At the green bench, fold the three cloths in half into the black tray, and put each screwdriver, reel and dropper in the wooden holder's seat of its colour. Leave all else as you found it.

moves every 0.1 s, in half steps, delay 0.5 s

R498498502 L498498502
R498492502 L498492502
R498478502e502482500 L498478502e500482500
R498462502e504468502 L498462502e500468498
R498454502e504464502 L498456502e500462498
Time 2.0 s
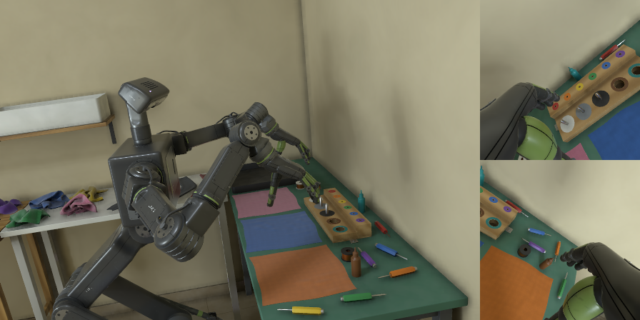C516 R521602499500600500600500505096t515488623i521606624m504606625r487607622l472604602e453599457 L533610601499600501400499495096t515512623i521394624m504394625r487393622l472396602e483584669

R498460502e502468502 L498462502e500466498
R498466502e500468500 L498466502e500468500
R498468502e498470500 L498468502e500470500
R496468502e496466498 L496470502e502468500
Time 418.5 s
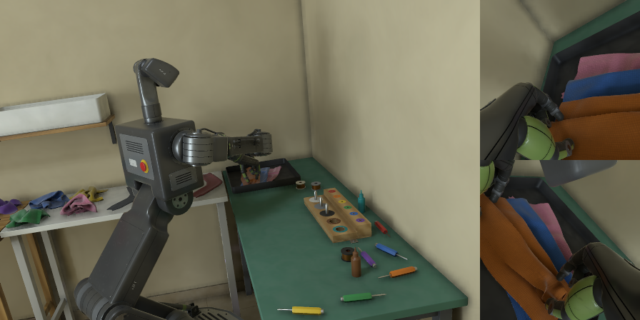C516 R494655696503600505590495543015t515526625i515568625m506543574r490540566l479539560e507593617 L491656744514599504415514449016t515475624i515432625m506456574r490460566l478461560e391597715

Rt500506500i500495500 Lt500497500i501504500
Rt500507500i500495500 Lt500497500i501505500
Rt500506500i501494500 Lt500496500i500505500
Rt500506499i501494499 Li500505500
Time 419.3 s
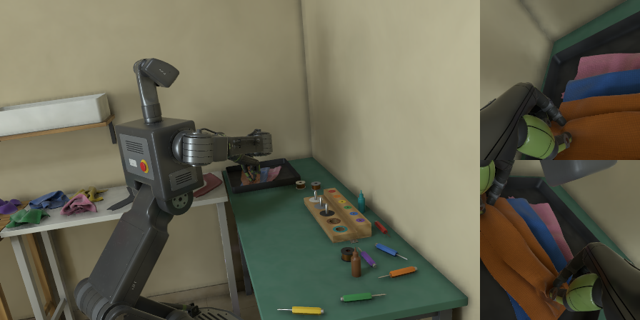C516 R494655696503600505590495543000t515542625i516556626m506543574r490540566l479539560e507593617 L491656744514599504415514449002t515466624i516442625m506456574r490460566l478461560e391597715

Rt502522492i503480492m500500497 Lt500494500
Rm500500497r500500497l501501497 Lt500493499i501506498
Ri502479491m500500497r500500497l501500498 Lt500493498i500507498
Rm500500497r500500497l500500498 Lt501487495i502514495m500500497r500500498l501500498
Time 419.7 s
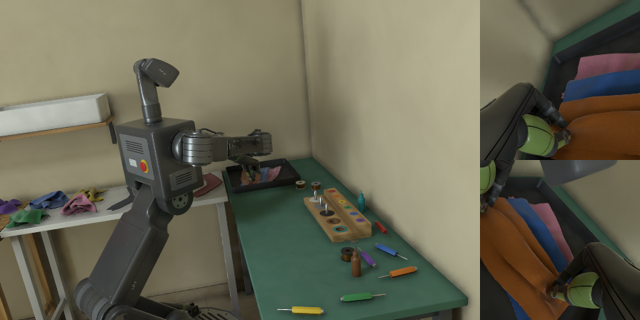C516 R494655696503600505590495543000t515543626i516554626m506544574r490540566l479539560e507593617 L491656744514599504415514449000t515462624i517447626m506456574r490460566l478461560e391597715

Rm500500497r500500497l500500498 Lt502481492i503520492r500500497
Rm500500497r500500497l500500498 Lt502479492i503521492m500500497r500500497l501500497
Ri503481492m500500497r500501497l500501498 Lm500500497r500500497
Rm500500497l500501498 Lm500500497r500500497l501500497
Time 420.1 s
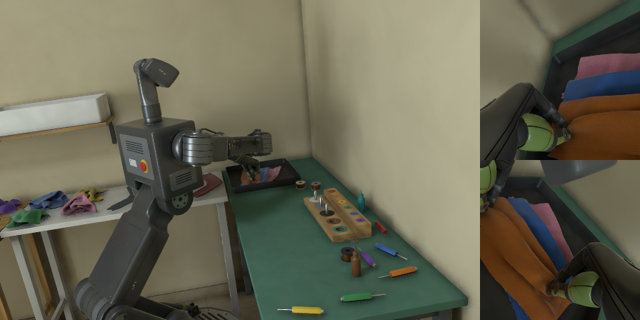C516 R494655696503600505590495543000t515545625i521553626m506544571r490540563l479540556e507593617 L491656744514599504415514449000t515461626i517446626m506456574r490460566l478461560e391597715

Rm500500497 Lm500500497r500500497
Rm500500497r499501499l500501499 Lm500500497r500500497l500500498
Rm500500497l500501499 Lm500500497r500499497l500500498
Rr500501499 Lm500500497l500500498
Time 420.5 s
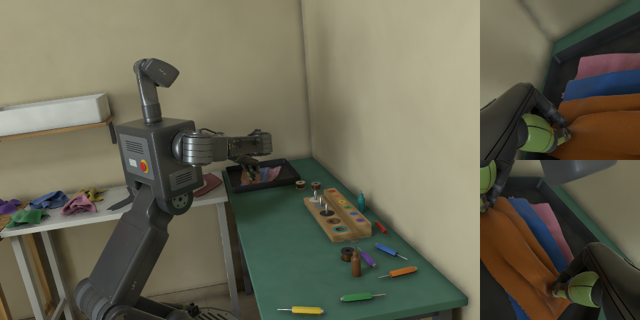C516 R494655696503600505590495543000t513544625i517553626m506545568r490540559l479540554e507593617 L491656744514599504415514449000t516461625i518448626m506456571r490460564l479461558e391597715

Rm500500498r500502499 Lm500500497r500499498l500499498
Lm500499498r500499498
Lm500499498l500499499
Lr500499499l500499499
Lr499499499
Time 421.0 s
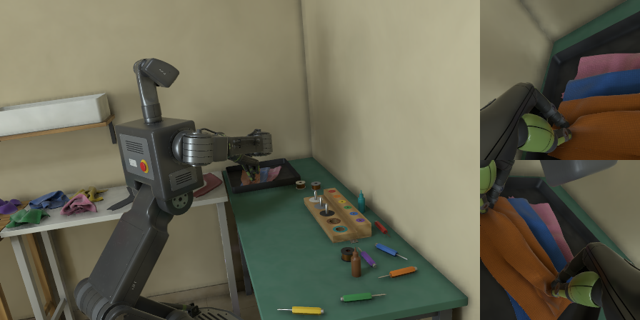C516 R494655696503600505590495543000t513545625i518553626m506545565r490542557l478542551e507593617 L491656744514599504415514449000t516462625i519448626m506456566r490460559l479461554e391597715

Lr499499499l500499499
Lr500499499
hold
Lr500499500
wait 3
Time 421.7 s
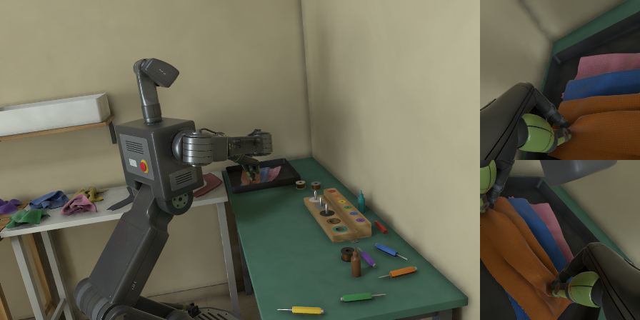C516 R494655696503600505590495543000t513545625i518553626m506546563r490543556l478542551e507593617 L491656744514599504415514449000t516462625i519448626m506455563r490457556l478458551e391597715

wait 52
R500496498 L502494496
R502492498 L504492496
R504488498 L506486498
R506484496 L506480498500500502500
R506480496 L508476498
R506478498 L510474498498500502500
R506480498 L510474500498500502500
R506482496 L508478498
R506486496 L506486498500500502500
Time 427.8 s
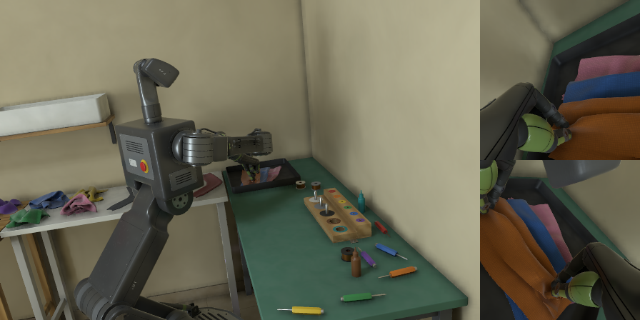C516 R495654696503600505590495543000t513545625i518553626m506546563r490543556l478542551e508592617 L492655744514599504415514449000t516462625i519448626m506455563r490457556l478458551e391597715

R504490498t502498499i499498499m500498504r500498504l501499503 L504490498500500502500
Rt501497499i499499500m500498506r500497506l501498505 L500494498
Ri499499500m500499507r500498507l501498506
Rt501505497i501494498r500499504l500499503
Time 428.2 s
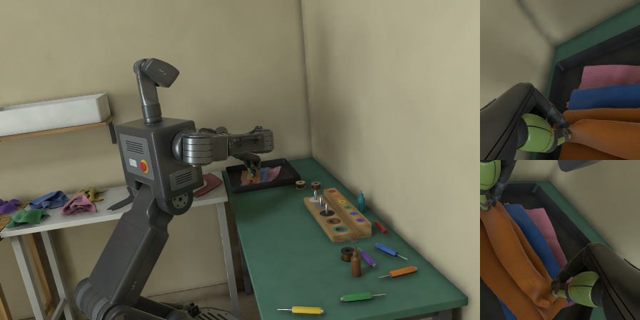C516 R496650696503600505590495543000t513545625i518553626m506546563r490543556l478542551e509590616 L494650744512599503415512449000t516461625i519448626m506455563r490457556l478458551e394594715

Rt501509497i501491497m500500501r500500501
Rt502511496i502490496m500500499r500500499l500500499
Rt501504498i500499499m501500500l501500500 L500496498
Rt501490500i498516503m500500502r500500502l500500502 L502494498
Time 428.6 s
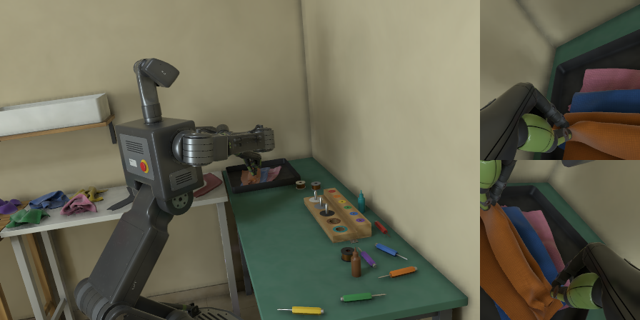C516 R497648696503600505590495543000t514542625i517554626m506544567r490541559l479540554e510589616 L495648744511599503415511449000t516461625i519448626m506455562r490457556l478458551e395593715

Rt501481500i499523502m500500504l500500502 L504490496
Rt501481500i498525501l500500502 L506486496
R498496498t500488500r500500502 L508482496500500502500
Ri499504498 L510482498
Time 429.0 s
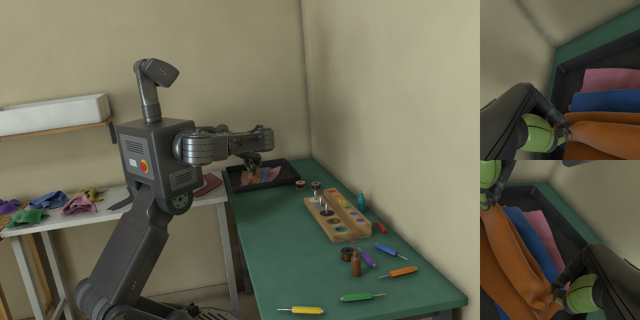C516 R497648696503600505590495543000t514540624i518550625m506544570r490541563l478539557e510589616 L495648744511599503415511449000t516461625i519448626m506455562r490457556l478458551e395593716

Rt500499500 L510482498
R500496500t500501500 L508482498498500502500
L508480498
Ri499499500 L508480496
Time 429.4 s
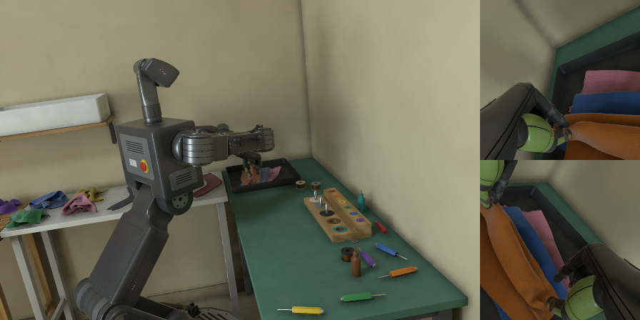C516 R497648696503600505590495543017t515524624i517569627m506543574r490541565l478539559e510589616 L496647744511599503415511449000t516461625i519448626m506455562r490457556l478458551e395593716

R498498498 L508482496
R498496498 L508482498500500502500
L508482498
R500496500 L508482496
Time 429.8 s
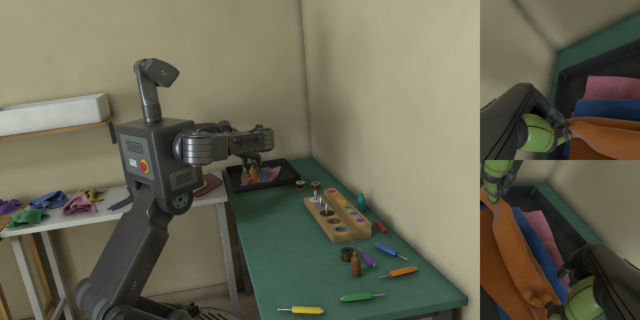C516 R497648697503600505590495543024t515520624i516573625m506544574r490540566l478539559e509589616 L498643744510600502414509449000t516461625i519448626m506455562r490457556l478458551e398591715

L508484498
R498496498 L506484498
L504488496500500502500
L504492496
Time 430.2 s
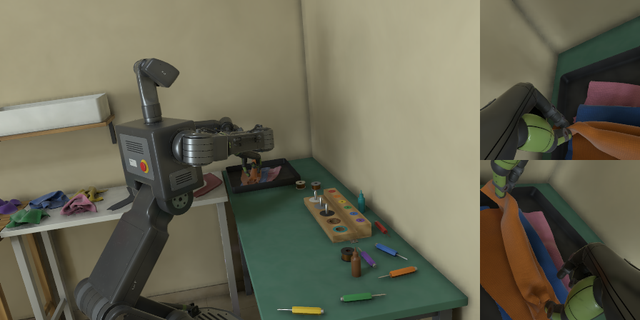C516 R497648697503600505590495543022t515521624i515573625m506544574r490540566l478539559e509588617 L500640744509600501414508449000t516461625i519448626m506455562r490457556l478458551e400589715

L502496498500500500500
hold
hold
hold
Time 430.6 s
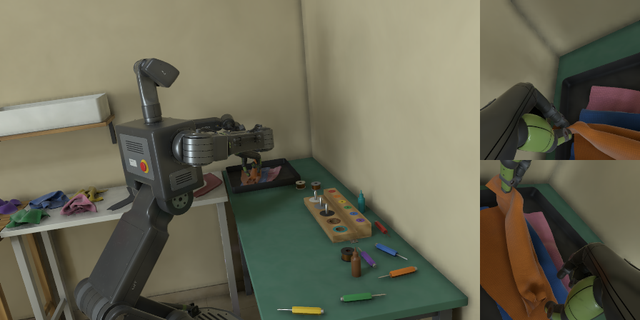C516 R497647697503600505590495543022t515521624i515573625m506544574r490540566l478539559e509588617 L501637744508600501414508449000t516461625i519448626m506455563r490457556l478458551e402588715

R498500500
R496502500500500502500
R494506502498500504500
R492510506498500504500
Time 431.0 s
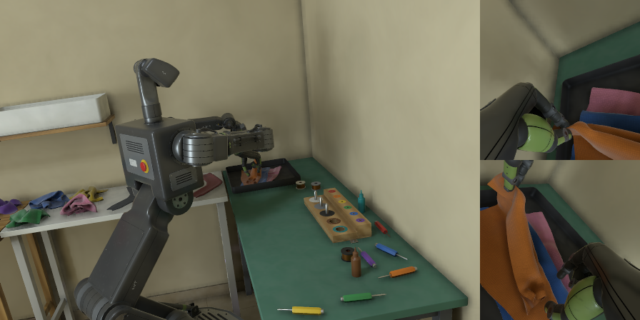C516 R497647697503600505590495543022t515521624i515573625m506544574r490540566l478539559e509588617 L502636744508600501414507449000t516461625i519448626m506455562r490457556l478458551e403588715

R490514506498502504500
R492516506498502504500
R494516504
R496516500500500502500
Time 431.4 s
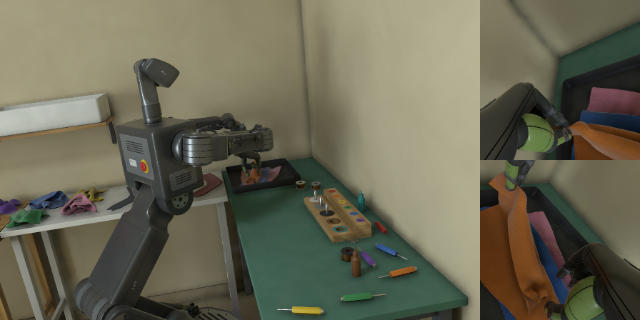C516 R496648698502600505590497543022t515521624i515573625m506544574r490540566l478539559e508589617 L502636744508600501414507449000t516461625i519448626m506455562r490457556l478458551e403588715

R500510498
R500504498
hold
hold
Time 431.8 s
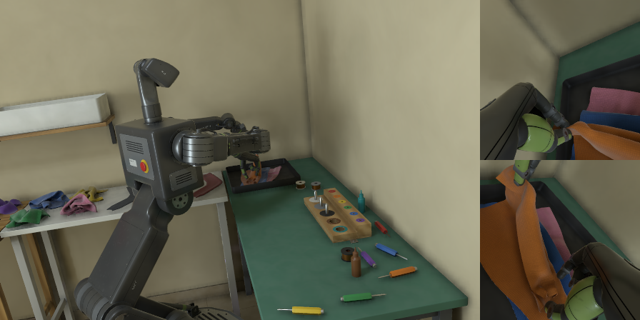C516 R494652699499600503591500542022t515521624i515573625m506544574r490540566l478539559e506590619 L502636744508600501414507449000t516461625i519448626m506455562r490457556l478458551e403588715

R500498496
hold
hold
R500498498
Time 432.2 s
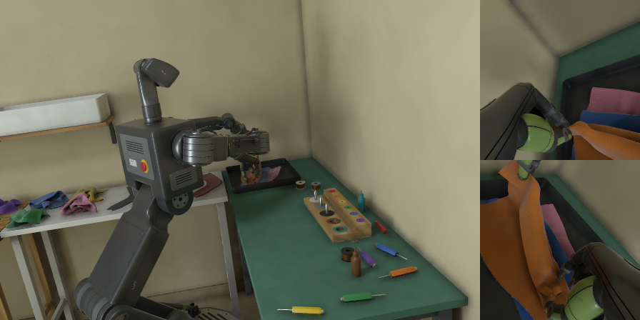C516 R494654700498600503591500542022t515521624i515573625m506544574r490540566l478539559e505592619 L502636744508600501414507449000t516461625i519448626m506455562r490457556l478458551e403588715

R500500498
R500502498
R500502498
R500502498
R500504496e496512500
hold
R500500496
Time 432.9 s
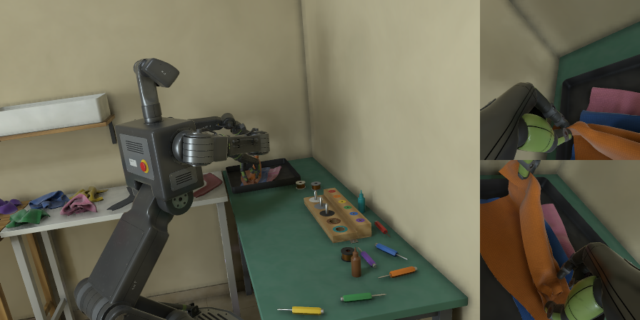C516 R494655700498600503591500542022t515521624i515573625m506544574r490540566l478539559e505592619 L502636744508600501414507449000t516461625i519448626m506455562r490457556l478458551e403588715

R500498498
hold
hold
R500498500500502502500t500505500i500495500
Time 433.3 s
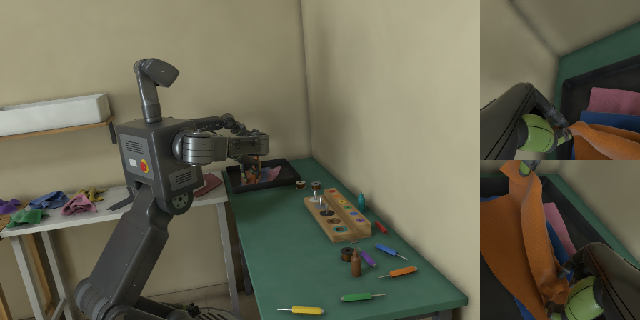C516 R494656699498600503591500542022t515521624i515573625m506544574r490540566l478539559e505593619 L502636744508600501414507449000t516461625i519448626m506455562r490457556l478458551e403588715

R500500502498502504500
R498500502498500504500i500494500
R498498502t500504500i500494500
R498498500500500502500t500504500i500494500
Rt500504500i500494500
Rt500504500i501494500
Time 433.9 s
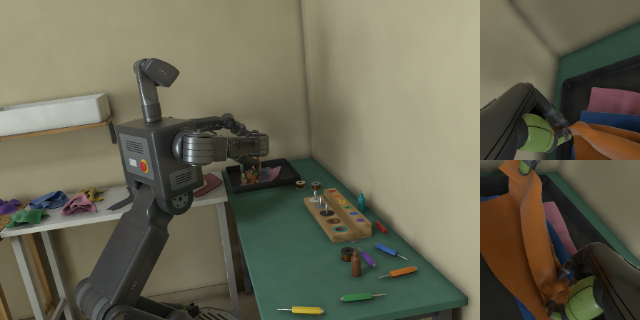C516 R494656700497600503591501542019t515523624i515570626m506544574r490540566l478539559e504594619 L502636744508600501414507449000t516461625i519448626m506455562r490457556l478458551e403588715

Rt500504500i501494500
Rt500504500i501494500
Rt500505500i501494500
Rt500505500i501494499
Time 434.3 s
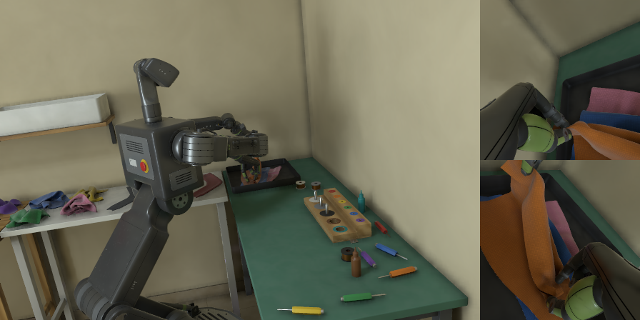C516 R493657701495600502591504542009t515529624i515562626m506544574r490540566l478539559e503594620 L502636744508600501414507449000t516461625i519448626m506455562r490457556l478458551e403588715

Rt500505500i501493499
Rt500505500i500494499
Rt500506500
Rt500507499
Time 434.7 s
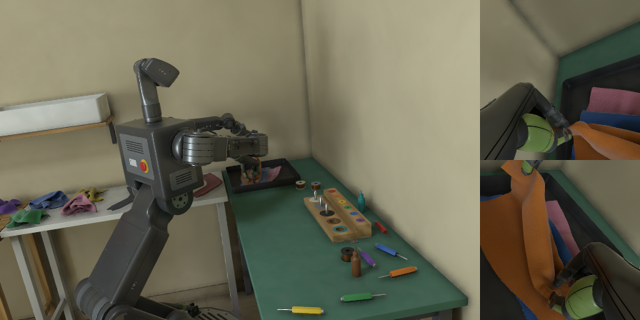C516 R493657701495600502591504542002t515533624i516556626m506544574r490540566l478539559e503594620 L502636744508600501414507449000t516461625i519448626m506455562r490457556l478458551e403588715

hold
Rt501514495i502488495m500500498r500500498l500500499
Rt503521492i504481492m500500497r500500497l501500497
Rt503524490i504477489m500500497r500500497
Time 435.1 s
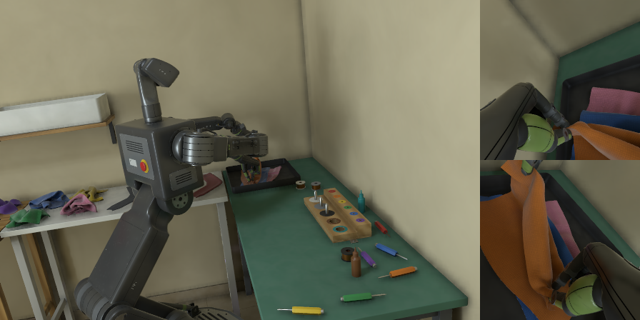C516 R493657701495600502591504542000t515536625i517552626m506544574r490540566l478539559e503594620 L502636744508600501414507449000t516461625i519448626m506455562r490457556l478458551e403588715

Rm500500497r500500497l501501497
Rm500500497r500500497
Rm500500497r500500497l500500498
Ri503477490m500500497r500500497l500500498
Rm500500497l500500498
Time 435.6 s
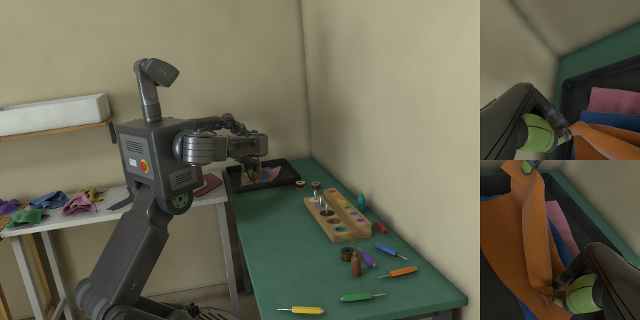C516 R493657701495600502591504542000t514538625i516552626m506544572r490540564l479539558e503594620 L502636744508600501414507449000t516461625i519448626m506455562r490457556l478458551e403588715

Rm500500497r500501497l500501498
R502496498m500500497l500501498
R502494496m500501498
R504490494m500501498r499501499l500501499
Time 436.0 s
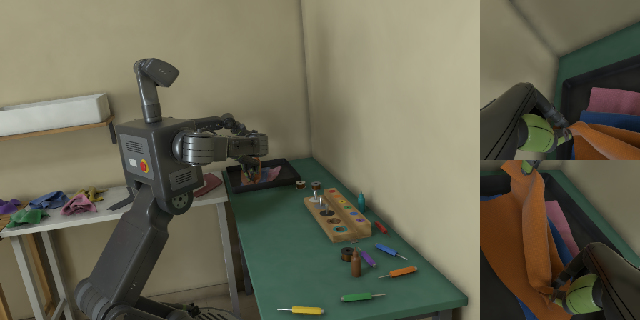C516 R493657700495600502591504542000t515538625i518552626m506544568r490540561l479540555e503594620 L502636744508600501414507449000t516461625i519448626m506455562r490457556l478458551e403588715

R504486494500498498500
R506482494502498496500r500501499
R506480492502498496500r500502499
R508478490502498496500
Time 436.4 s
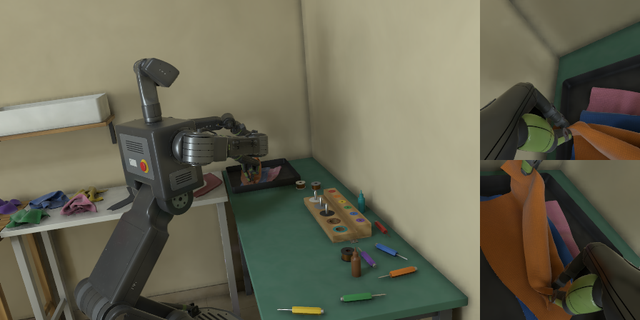C516 R494656701495600502591504542000t515537625i517551626m506544564r490541557l478541552e503594620 L502636744508600501414507449000t516461625i519448626m506455562r490457556l478458551e403588715

R508478492
R506480492502498498500
R506482492
R506488494500498498500
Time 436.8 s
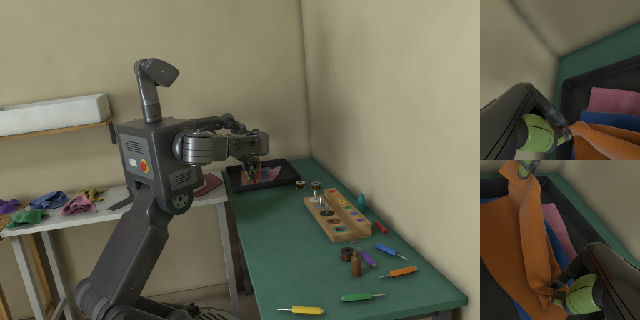C516 R495654700497600502590502543000t515537625i517551626m506545563r490542556l478542551e505592619 L502636744508600501414507449000t516461625i519448626m506455563r490457556l478458551e403588715

R502492496
hold
R500496498
hold
